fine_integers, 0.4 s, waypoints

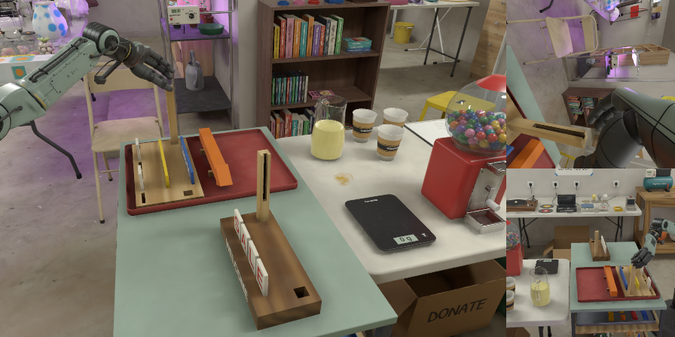R 708 -155 236, 46 -57 -68, 78 63 0, 62, tips 19 15 149, 27 97 150, 5 96 150, -16 97 145. Base. Camera -287 -861 650, 79 33 -52, 39 -92 1
70770,-15466,23587,10120,21297,-4451,6210,1905,1532,14861,2722,9677,14999,474,9627,14992,-1610,9730,14531,0,0,0

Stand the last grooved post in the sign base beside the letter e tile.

70791,-15485,22928,10106,21306,-4430,6100,1908,1735,14862,2718,9629,15002,475,9528,14990,-1609,9633,14531,-1,2,0
